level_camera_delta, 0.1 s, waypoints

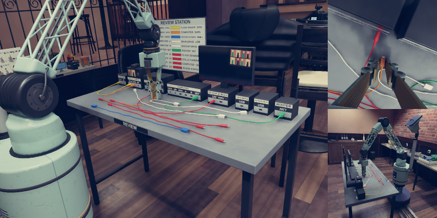R -80 439 1389, 0 100 0, 87 0 -49, 21. Base. Camera 466, -3 36 93, 100 8 0

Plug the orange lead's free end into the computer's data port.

R500500500500500500479 B500500500
